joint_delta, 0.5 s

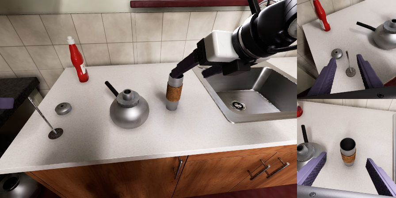R joints 113 65 -85 132 -101 78 70, 476 -204 211, 67 16 -72, 6 -99 -15, 96. L joints 40 101 -20 132 -80 50 14, 448 286 207, 68 -36 -64, -46 -89 0, 50. Torso joints 350. Base. Camera 153 -16 417, 74 -14 -66, -18 -98 0

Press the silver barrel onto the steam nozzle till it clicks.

R415659477541465310204500 L500500500500499501501500 B500500500
